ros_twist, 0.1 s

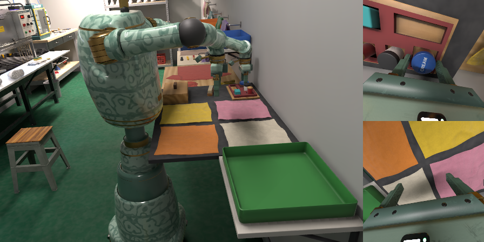R 411 19 170, 0 0 -100, 0 100 0, 110. L 535 508 41, 0 0 -100, -19 98 0, 64. Base. Camera 503 -1197 583, -19 89 -42, 98 18 -7

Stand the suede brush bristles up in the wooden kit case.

right_twist: {linear: {x: 0.000, y: 0.000, z: 0.000}, angular: {x: 0.00, y: 0.00, z: 0.00}}
right_gripper: {position: 0.110}
left_twist: {linear: {x: -0.004, y: 0.004, z: 0.042}, angular: {x: 0.00, y: 0.00, z: 0.00}}
left_gripper: {position: 0.070}
cmd_vel: {linear: {x: 0.000, y: 0.000}, angular: {z: 0.00}}
